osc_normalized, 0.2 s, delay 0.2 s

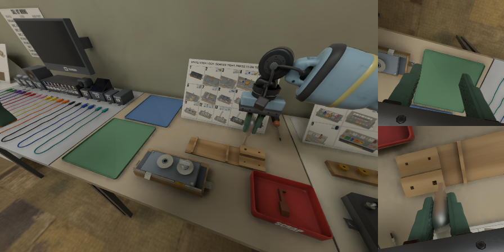R 538 -233 126, -6 3 -100, 35 94 1, 19. L 403 301 305, 1 0 -100, 33 95 0, 54. Base. Camera 223 -5 419, 76 -4 -65, -5 -100 0

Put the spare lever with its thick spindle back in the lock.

[0.013, 0.272, 0.084, -0.003, -0.013, 0.002, 1.00, 0.000, 0.000, 0.000, 0.000, 0.000, 0.000, 0.02, 0.000, 0.000, 0.000]
